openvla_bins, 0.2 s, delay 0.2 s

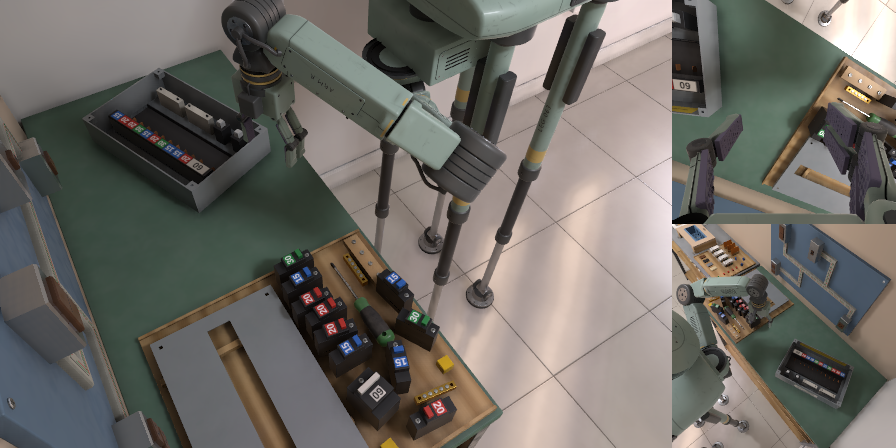R -113 -140 960, 1 60 80, 86 41 -31, 86. Base. Camera 923, -1 -60 -80

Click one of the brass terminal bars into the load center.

151 152 110 127 116 113 183 128 128 128
